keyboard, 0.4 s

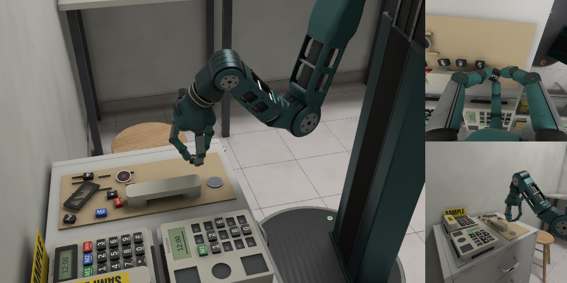R -45 618 802, -1 100 0, 98 1 -21, 19, tips 0 -17 153, 15 9 152, -16 9 152. Base. Camera 696, 0 58 81, 100 0 0

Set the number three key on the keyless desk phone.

> d20 r3 s102 q14 x15
